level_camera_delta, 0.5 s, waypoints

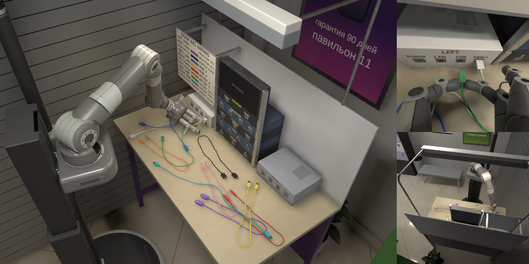R -37 1292 1488, 67 69 26, 45 -10 -89, 8, tips 0 -18 159, 30 95 176, 0 14 161, -30 94 176. Camera 1338, 0 69 73, 100 0 0

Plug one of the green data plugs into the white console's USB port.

R512505509500499501492t500505497m500493497r500501500
